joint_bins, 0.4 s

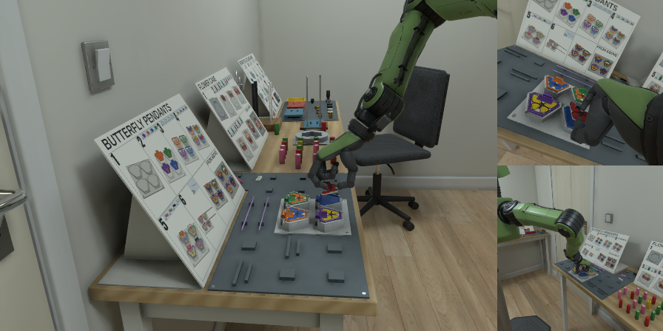R joints -51 91 124 -37 112, 365 -360 45, 7 18 -98, 95 -32 1, 10, tips 18 28 106, 18 63 108, 6 44 69, -10 41 61. Torso joints 692. Base. Camera 614 507 421, -7 -94 -32, -99 9 -6

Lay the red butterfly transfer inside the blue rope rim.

128 129 129 127 129 21 128 128 128 128 128 128 128 128 128 128 128 128 116 128 128 128
